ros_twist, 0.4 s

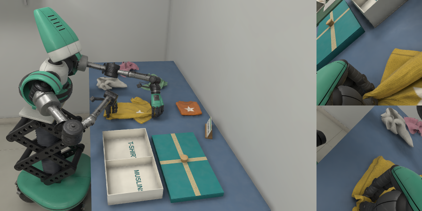R 374 -10 17, 0 0 -100, -21 98 0, 0, tips 18 40 125, 22 55 126, 7 53 126, -13 47 122, -28 49 110. L 651 25 15, 0 0 -100, -21 98 0, 0, tips 15 -39 124, 22 -53 126, 3 -48 126, -13 -47 121, -27 -49 109. Base. Camera 652 -1448 990, 1 85 -52, 100 3 7

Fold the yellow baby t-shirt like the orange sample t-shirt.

right_twist: {linear: {x: -0.003, y: -0.004, z: 0.027}, angular: {x: 0.00, y: 0.00, z: 0.00}}
right_gripper: {position: 0.000}
right_thumb: {thumb_x: 0.000, thumb_y: 0.000, thumb_z: 0.000}
right_index: {index_x: 0.000, index_y: 0.000, index_z: 0.000}
right_middle: {middle_x: 0.000, middle_y: 0.000, middle_z: 0.000}
right_ring: {ring_x: 0.000, ring_y: 0.000, ring_z: 0.000}
right_little: {little_x: 0.000, little_y: 0.000, little_z: 0.000}
left_twist: {linear: {x: -0.005, y: 0.003, z: 0.024}, angular: {x: 0.00, y: 0.00, z: 0.00}}
left_gripper: {position: 0.000}
left_thumb: {thumb_x: 0.000, thumb_y: 0.000, thumb_z: 0.000}
left_index: {index_x: 0.000, index_y: 0.000, index_z: 0.000}
left_middle: {middle_x: 0.000, middle_y: 0.000, middle_z: 0.000}
left_ring: {ring_x: 0.000, ring_y: 0.000, ring_z: 0.000}
left_little: {little_x: 0.000, little_y: 0.000, little_z: 0.000}
cmd_vel: {linear: {x: 0.000, y: 0.000}, angular: {z: 0.000}}
